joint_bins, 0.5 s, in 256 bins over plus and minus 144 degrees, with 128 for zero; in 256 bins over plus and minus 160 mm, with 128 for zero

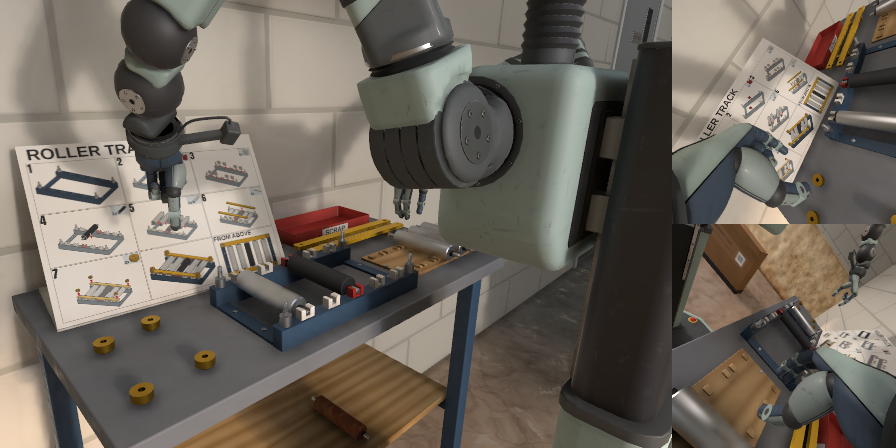R joints 141 56 26 125 25 -29 -110, 369 -188 112, -1 1 -100, 1 100 1, 41, tips 13 12 105, 20 65 106, 5 66 105, -8 34 55. L joints 170 19 -38 129 -27 -15 -56, 399 335 193, 0 -1 -100, -91 42 0, 29, tips 13 -11 104, 12 -67 105, 5 -37 62, -8 -34 55. Torso joints 713. Base. Camera -191 614 375, 67 -68 -29, -71 -71 2

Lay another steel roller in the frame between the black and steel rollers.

124 130 123 124 126 129 119 129 128 128 128 128 128 128 128 128 128 128 128 128 128 128 128 128 128 128 128 90 128 128 128 128 128 128 128 128 128 128 128 128 128 128 128 128
